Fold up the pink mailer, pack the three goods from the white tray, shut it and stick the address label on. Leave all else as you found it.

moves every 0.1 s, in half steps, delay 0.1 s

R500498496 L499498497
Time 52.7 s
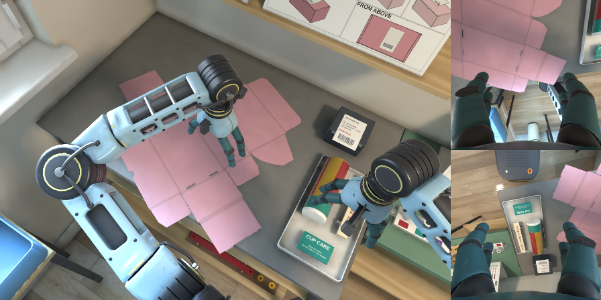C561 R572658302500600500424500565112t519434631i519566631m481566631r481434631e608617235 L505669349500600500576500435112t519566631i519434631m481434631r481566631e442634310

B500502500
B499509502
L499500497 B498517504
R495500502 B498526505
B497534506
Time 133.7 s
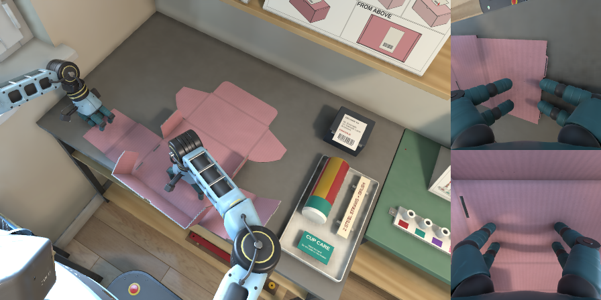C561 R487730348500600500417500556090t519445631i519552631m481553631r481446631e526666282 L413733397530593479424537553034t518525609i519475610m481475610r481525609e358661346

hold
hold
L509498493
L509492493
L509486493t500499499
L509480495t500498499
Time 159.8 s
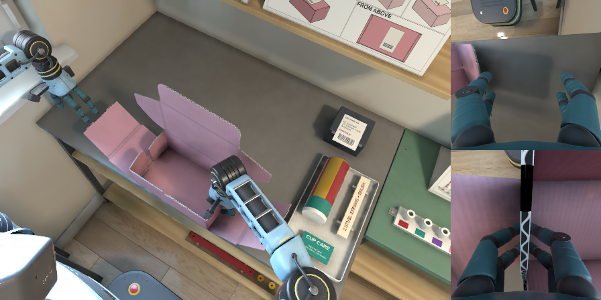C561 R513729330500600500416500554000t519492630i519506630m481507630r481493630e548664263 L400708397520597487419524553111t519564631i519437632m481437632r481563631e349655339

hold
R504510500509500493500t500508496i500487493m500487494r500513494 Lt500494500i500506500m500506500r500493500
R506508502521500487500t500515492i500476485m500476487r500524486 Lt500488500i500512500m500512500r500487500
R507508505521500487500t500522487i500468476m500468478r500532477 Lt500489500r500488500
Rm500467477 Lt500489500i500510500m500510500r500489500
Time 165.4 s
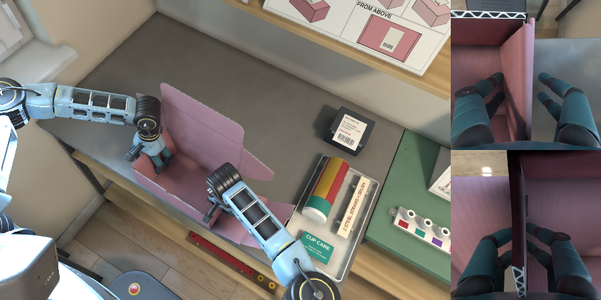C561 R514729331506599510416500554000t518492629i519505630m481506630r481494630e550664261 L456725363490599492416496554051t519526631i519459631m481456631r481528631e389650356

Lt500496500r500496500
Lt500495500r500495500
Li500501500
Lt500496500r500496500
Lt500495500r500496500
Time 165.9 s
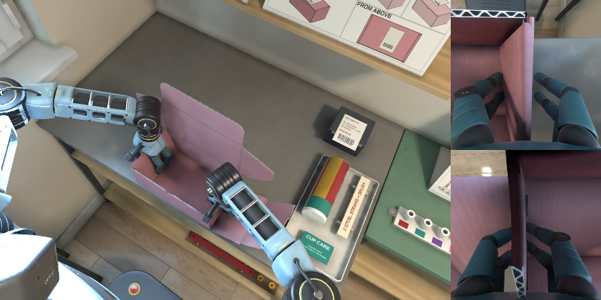C561 R514729331506599510416500554000t518492629i519505630m481506630r481494630e550664261 L456725363490599492416495554045t519520631i519458631m481456631r481521631e389650356

Lr500496500
Lt500496500r500496500
Lt500495500r500496500
Lr500496500
Lt500495500r500496500
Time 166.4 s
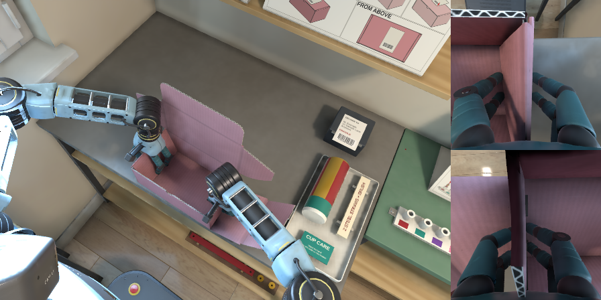C561 R514729331506599510416500554000t518492629i519505630m481506630r481494630e550664261 L456725363489599492416495554039t519513631i519458630m481456631r481516631e389650356

L498502499501500503500t500495500r500496500
L495502502504500506500t500495500r500496500
L492502503508502512500t500495500r500496500
L489502504511502516500t500497498i500509500m500509500r500494498
L489502506512502518500t500489493i500525497m500526497r500482490
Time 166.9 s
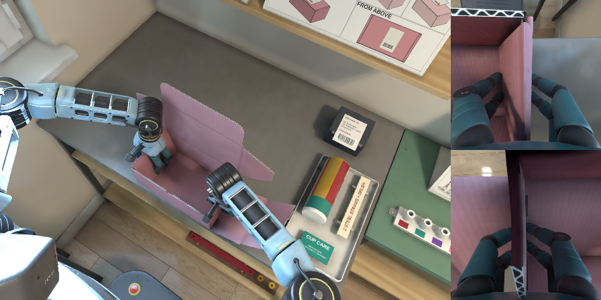C561 R514729331506599510416500554000t518492629i519505630m481506630r481494630e550664261 L456725364486599495416491554032t519506631i519457630m481455631r481510631e390650356

L489502506513502521500t500482488i500540491m500540491r500472481
L489500506512502518500t500482488i500539489m500539490r500473481
L492498503510502513500t500483491i500532489m500531490r500477486
Lm500523492r500481488
Li500526490
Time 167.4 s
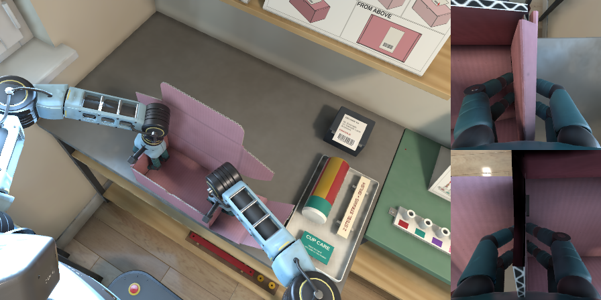C561 R514729331506599510416499554000t518493629i519505630m481506630r481494630e550664261 L454725365474597503419477554004t519496625i519475630m481475629r481496624e395649356

Lm500525491
Li500527489
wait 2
L497508501t500492496i500521493m500518494r500488492
L497516501t500496498i500516495m500513496r500492495
L497520501t500498499i500512496m500509497r500495497
L498524499t500499500i500509497m500507498r500497499
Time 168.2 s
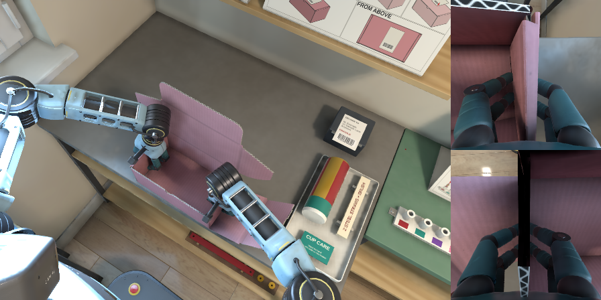C561 R514729331506599510416499554000t518493629i519505630m481506630r481494630e550664261 L453726365474596503419476554005t519496627i519474630m481474630r481496625e395649356

L497528501i500507498m500505499r500498500
L496530500t500497499i500506499m500505500r500496498
Li500505500m500503500r500496497
Lt500497498i500504500r500496497
L493524501i500503500m500502500r500497498
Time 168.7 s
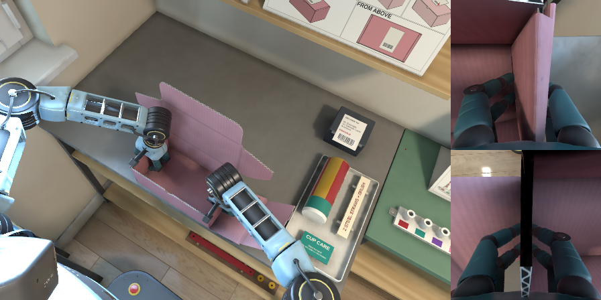C561 R514729331506599511416499554000t518493629i519505630m481506630r481494630e550664261 L454727365474596504419476554006t519498628i519476629m481476629r481499627e396649356

hold
Lt500497499i500502500m500501500
Lr500497499
hold
hold
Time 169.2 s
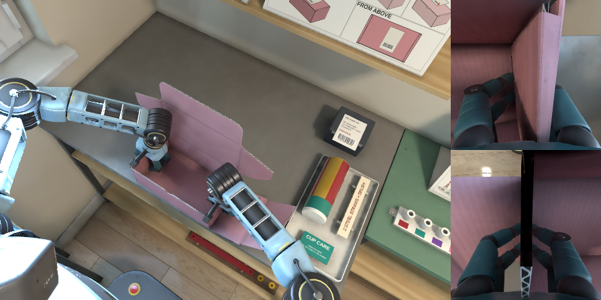C561 R514729331506599511416499554000t518493629i519505630m481506630r481494630e550664261 L454728365474596505420475554007t519498628i519476629m481475629r481499627e397650356

hold
Lm500501500
L493520501494498499500
L493522501
L493524501493498497500
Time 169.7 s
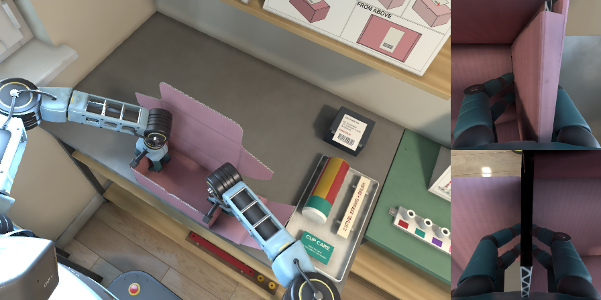C561 R514729331506599511416499554000t518493629i519505630m481506630r481494630e550664261 L454728365473596505420475554007t519498628i519476629m481475629r481499627e397650356

Lt500494498i500506499m500504499r500493498
hold
Lt500493498
hold
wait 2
R500502500t500515493i500475484m500474483r500526483 L490512502498498506500t500492496i500507499m500506499r500491495
